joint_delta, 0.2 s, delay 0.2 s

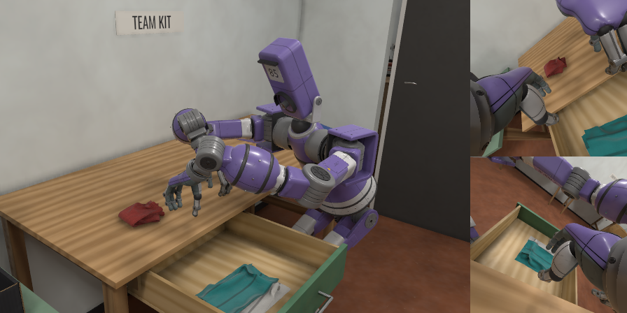R joints 123 26 -66 91 111 -84 -37, 487 19 948, 0 0 -100, -26 97 0, 52, tips 15 14 124, 21 80 125, 4 80 125, -13 80 122. L joints 126 28 -66 63 102 -82 -39, 638 86 946, 0 0 -100, -26 97 0, 52, tips 14 -13 124, 21 -80 125, 4 -80 125, -13 -81 122. Torso joints 266. Base. Camera 1137 1002 1491, -55 -76 -35, -82 58 3

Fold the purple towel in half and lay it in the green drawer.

R500499500500500500501501t500500500i500501500m500500500r500500500 L500502500502500501501499t500500500i500500500m500500500r500500500 B459481362
